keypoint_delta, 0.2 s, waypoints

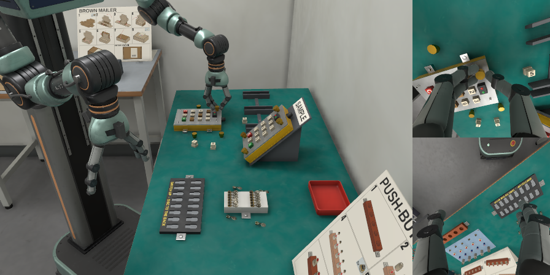R -219 477 628, 0 100 0, 61 0 80, 126, tips 0 -75 146, 12 74 147, -12 74 147. L 17 626 1214, 0 100 0, 92 0 -40, 11, tips 0 16 146, 12 -12 147, -12 -13 147. Base. Camera 679, -2 54 84, 100 4 0

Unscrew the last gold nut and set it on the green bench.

R500500500500500500500500500 L500500500491500513509500488t500495499i500502499m500503499 B500500500
